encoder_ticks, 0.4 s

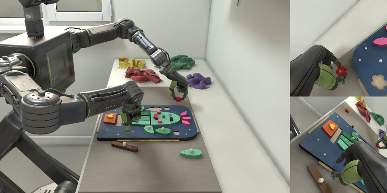R joints 90 44 -98 104 118 -59 -57, 405 -92 874, 1 0 -100, -28 96 0, 11, tips 15 28 125, 15 66 125, 6 43 73, -10 42 65, -22 39 59. L joints 100 51 -115 98 57 -55 71, 570 268 856, 0 0 -100, -99 -15 0, 13, tips 15 -27 124, 15 -66 125, 6 -44 68, -10 -40 61, -21 -40 55. Torso joints 355. Base. Camera 646 -957 1433, -18 89 -43, 98 20 1
3075,2554,932,3230,3395,1381,1397,11,15,28,125,15,66,125,6,43,73,-10,42,65,-22,39,59,3183,2626,743,3167,2697,1427,2858,13,15,-27,124,15,-66,125,6,-44,68,-10,-40,61,-21,-40,55,355,0,0,2048

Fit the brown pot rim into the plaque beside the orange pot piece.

3068,2661,914,3293,3341,1444,1486,11,15,28,125,15,66,125,6,43,74,-10,41,66,-21,40,58,3208,2544,756,3272,2671,1237,3107,0,15,-35,122,16,-59,124,6,-44,64,-10,-41,56,-21,-41,52,354,0,0,2048
